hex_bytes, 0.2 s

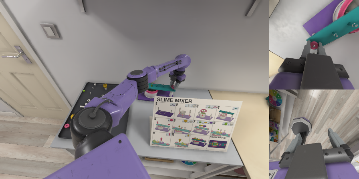R 452 406 -242, 0 100 0, 53 0 -85, 94. L 281 593 598, 0 100 0, -59 0 80, 27. Base. Head 58 46. Camera 711, 0 72 69, 100 0 0

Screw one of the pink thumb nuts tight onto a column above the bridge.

8008008008008008000008008008007FD7FD2CB8EB800800800800800
